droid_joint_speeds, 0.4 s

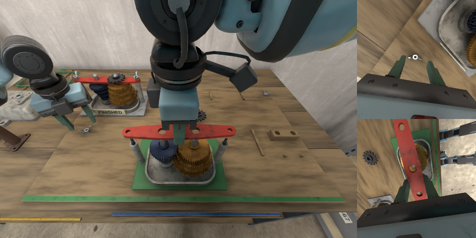R joints 151 15 -93 108 -62 87 1, 386 -1 171, -1 -1 -100, -100 -1 1, 35. L joints 131 59 -93 107 95 -92 78, 500 313 61, 0 0 -100, 49 -87 0, 54. Torso joints 318. Base. Head 0 49. Camera 220 0 395, 66 0 -75, 0 -100 0

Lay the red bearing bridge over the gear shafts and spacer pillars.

[0.00, 0.00, 0.00, 0.02, -0.01, -0.02, 0.02, 0.77, 0.00, 0.00, 0.00, 0.00, 0.00, 0.00, 0.00, 0.51, 0.000, 0.000, 0.000, 0.000, 0.00, 0.00]
